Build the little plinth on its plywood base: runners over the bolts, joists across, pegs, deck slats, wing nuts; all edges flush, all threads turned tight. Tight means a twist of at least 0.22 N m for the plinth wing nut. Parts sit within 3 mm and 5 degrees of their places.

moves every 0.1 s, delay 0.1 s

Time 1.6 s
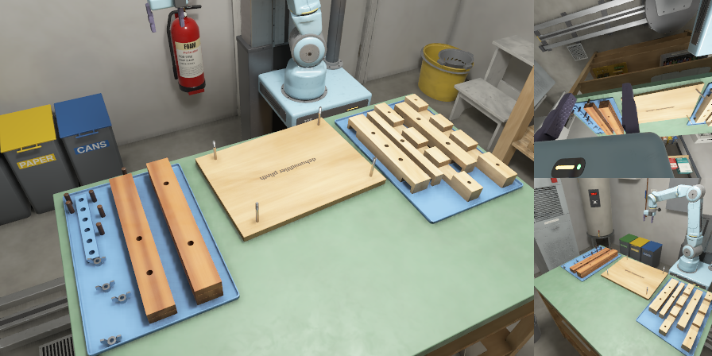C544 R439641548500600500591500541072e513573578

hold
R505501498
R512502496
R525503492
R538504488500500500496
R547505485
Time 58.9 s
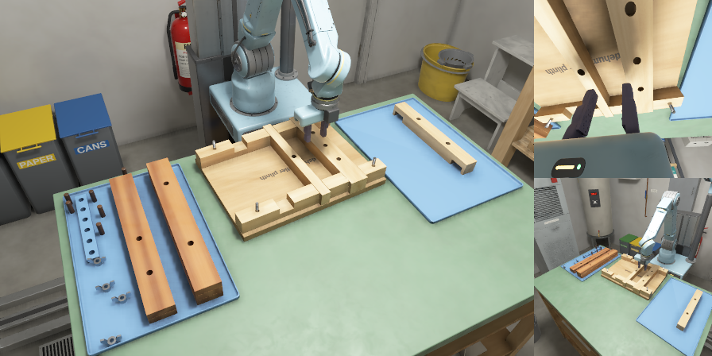C544 R540680471500600499589500545038e510578528

R551500517500501500504
R550500517
R550500516
R551500516e527508503
R551500517500501500503
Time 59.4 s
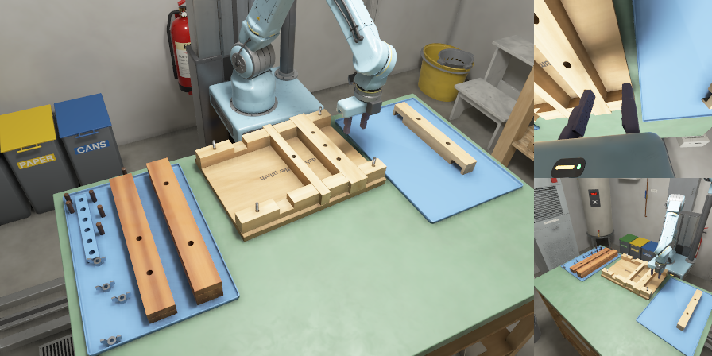C544 R565681479500600499590501544042e522581529

R551500517
R550500516
R551500516500501499500
R550501517501501499503
R550501517
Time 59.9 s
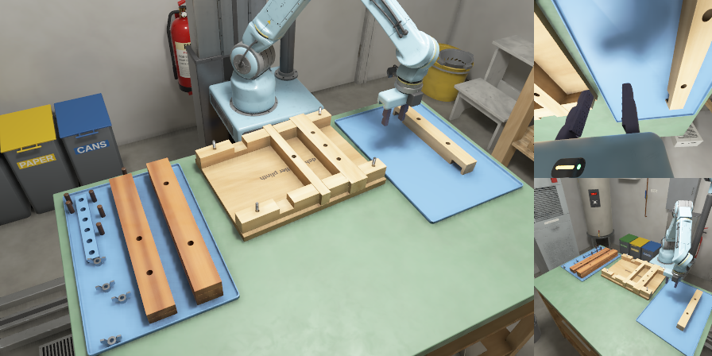C544 R593680488500600499590501543045e537587531

R550500516500501500500
R549501516
R548504516500501500503
R539513512
R529523509
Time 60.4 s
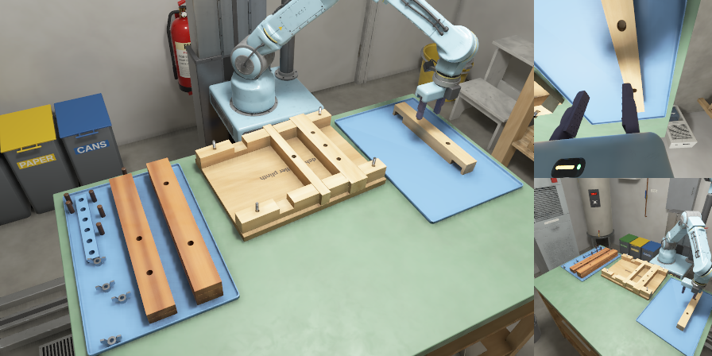C544 R622682497499600500591501541051e554598532

R517525505
R506519502
R501510500
R500504500
hold
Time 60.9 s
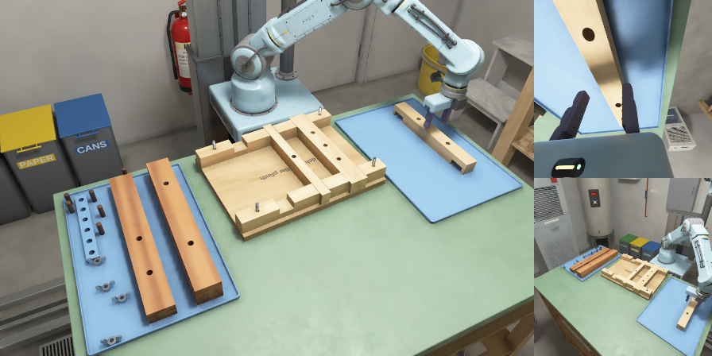C544 R628692499499600500591501541051e562606532

hold
R499505500
R499512500
R500517500
R500519499
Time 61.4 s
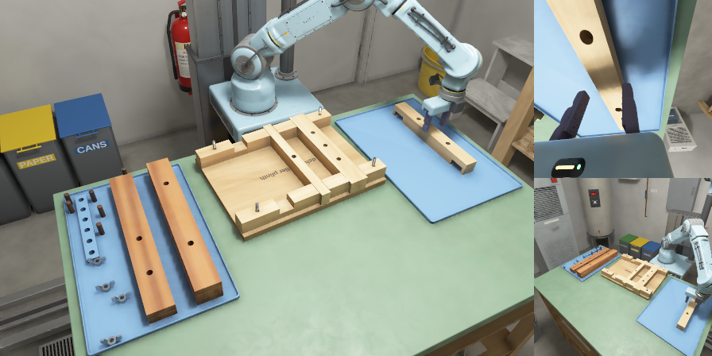C544 R628695499499600500591501541051e562607531

R498515499
R497510498
R497505499
hold
hold
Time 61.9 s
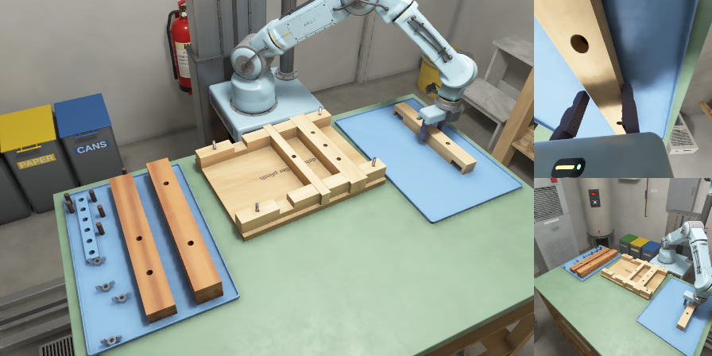C544 R627701499499600500591500541051e564609530

R500500500500500500460
R500500500500500500460
R500500500500500500460
R500500500500500500462
hold
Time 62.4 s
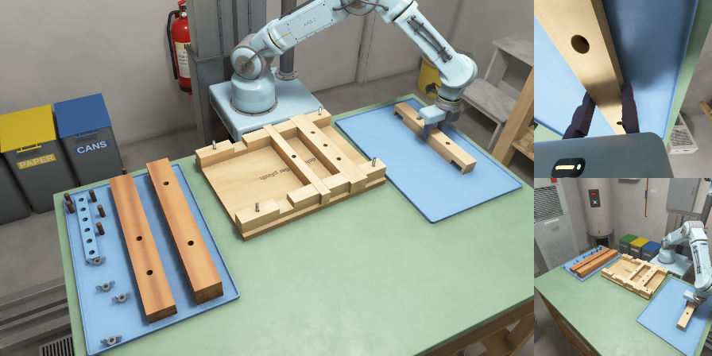C544 R627701499500600500591500541038e564609530

hold
R500498500
R500491500
R500481500
R500467499
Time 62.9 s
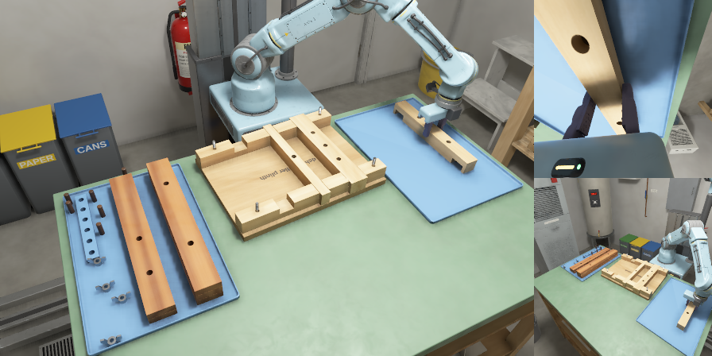C544 R627699499500600500591500541037e563609530

R497455499
R486453495
R473460490
R461476485
R454491484500499500500
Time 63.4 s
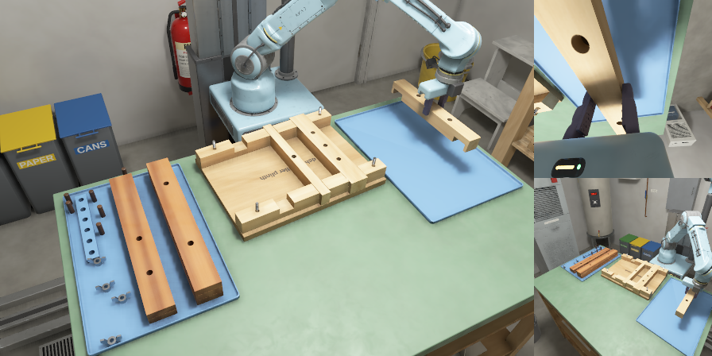C544 R621679496500600500591500541037e554598532

R451498482
R451499482
R449499482
R450499483
R450499482
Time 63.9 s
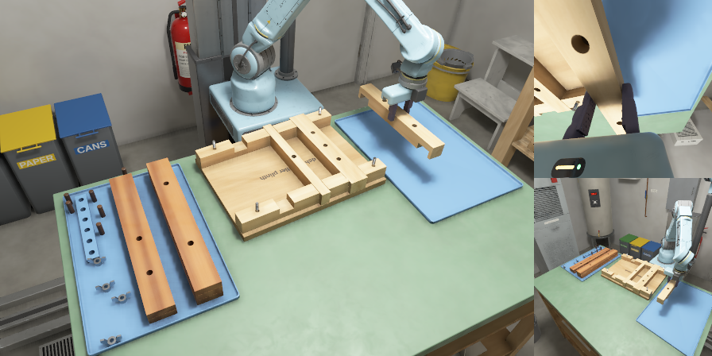C544 R592676486500600500591500542037e537587531

R450499481
R451499482500499500500
R450500482
R450500482
R450499482500500501500
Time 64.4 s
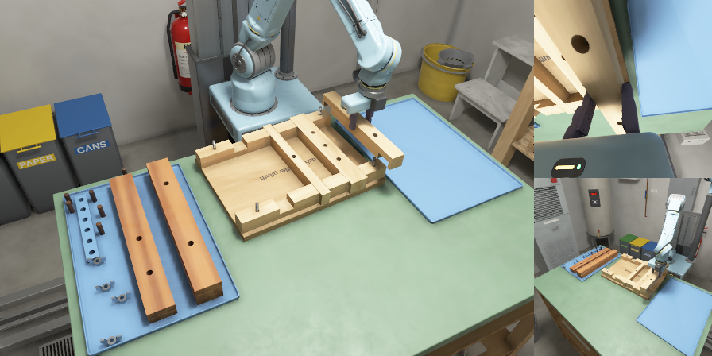C544 R564677476501600500590499543037e522581530

R451499483
R451499482
R450500482
R450499482
R450499482500499500500
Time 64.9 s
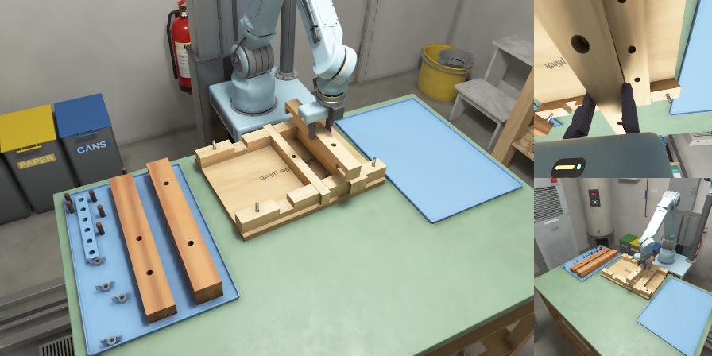C544 R537677467500600500590500543037e511579528

R449499481
R451500482
R452500483
R456500484
R462502486
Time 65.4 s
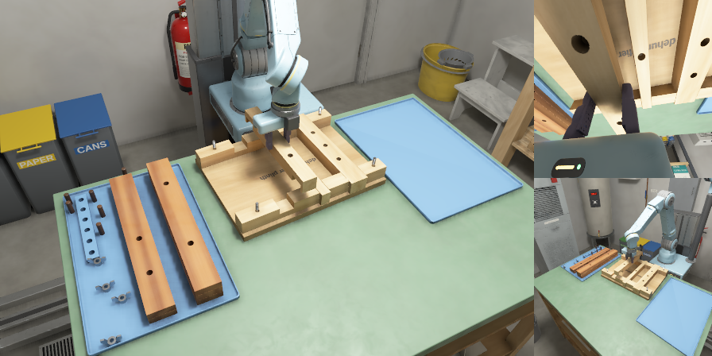C544 R512677458500600500590499544037e502579524

R476510491
R489518496
R496520498
R499517500
R500509500
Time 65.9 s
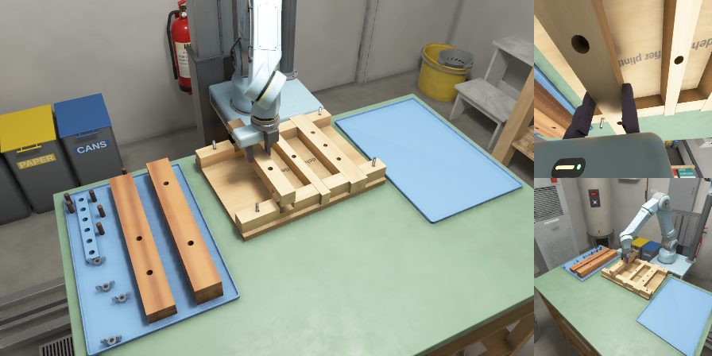C544 R500684453500600500590499544037e499581517

hold
R500500500
hold
R500500500500499500500
R500501501
R500502501500498501500
R500505501
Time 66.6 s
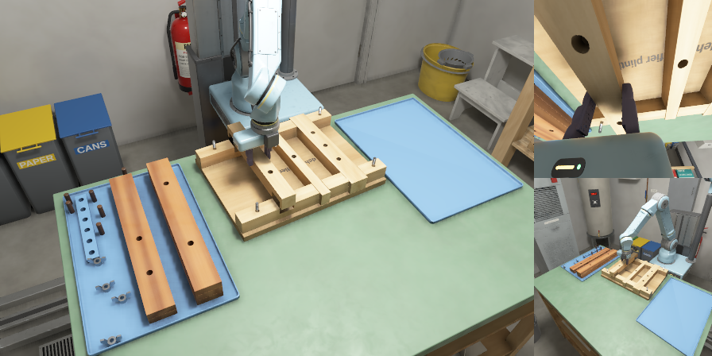C544 R500686454500600500589500545037e500582516

R500508500
R500510500
R500511500
R500508500
R500505500
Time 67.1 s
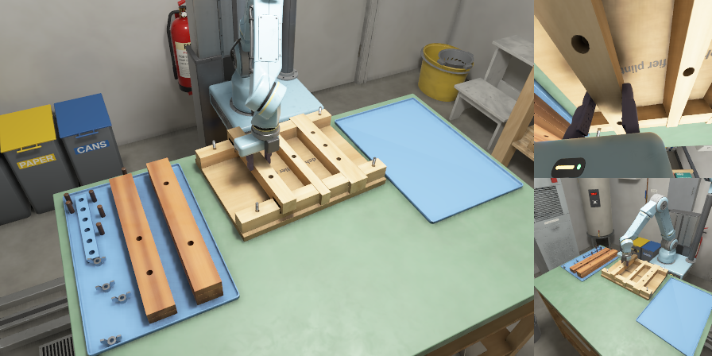C544 R500691454500600500589500546037e500584513

R500504500
R500504500
hold
hold
hold
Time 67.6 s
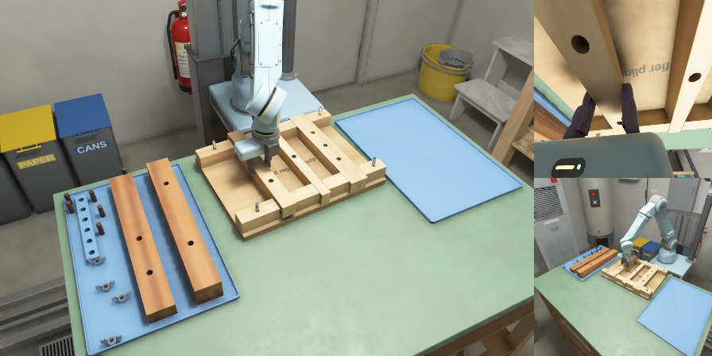C544 R500693454499600500589500546037e500585511

R500503500
R500506500
R500507500
R500507501499500500510
R500505501
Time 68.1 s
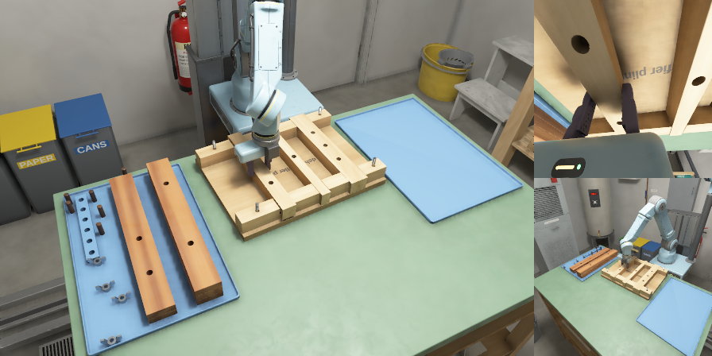C544 R500696454500600500589500546037e501585510

hold
hold
hold
R501500500
R502498501
R502492501
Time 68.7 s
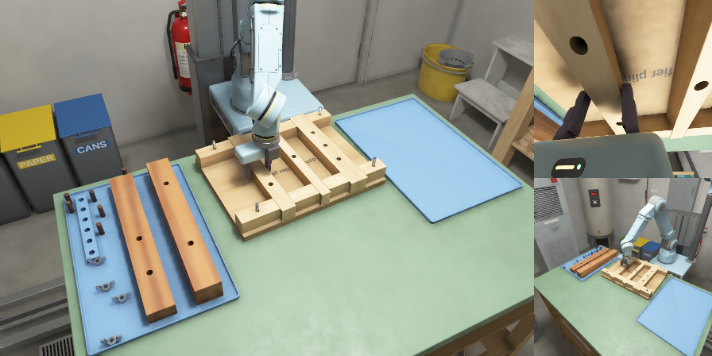C544 R501697454500600500589501546047e501586510

R500484501
R498472500
R493464500500502499497
R480470501501505499500
R467482501501508500494
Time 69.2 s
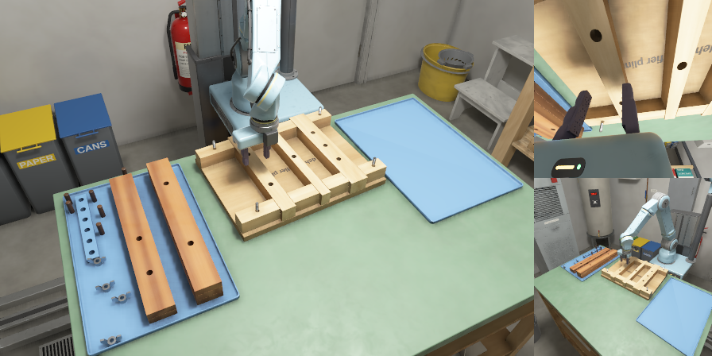C544 R498684454500600499590500544047e499581517

R457493501500511500500
R451498501500513500491
R448500501500514500500
R448500501500514500495
R449500502500513500500
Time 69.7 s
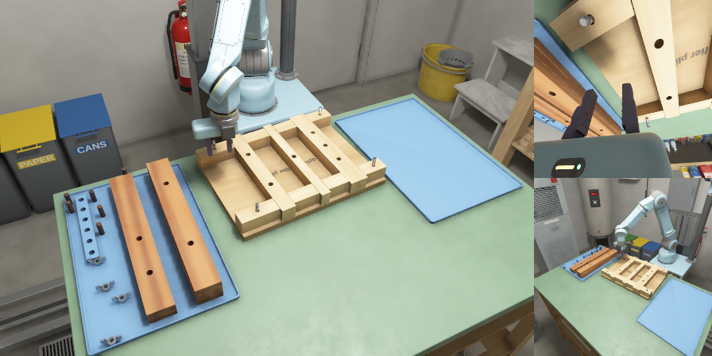C544 R473681455500600500597500523036e491580519

R449501501500513500500
R450500501500513500497e487506489
R450500501500513500494e486507489
R450500501500513501500
R448500502500513501497
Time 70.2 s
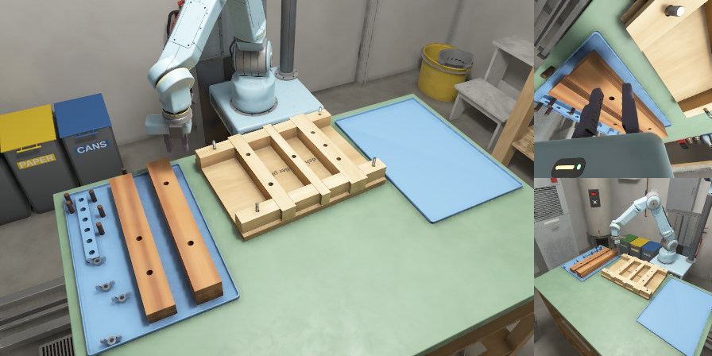C544 R445681456501600500600499498029e483583514

R449500502500513500500
R449501502500514500500
R450502501500513500500
R452506501500512500496
R462516501500510500500
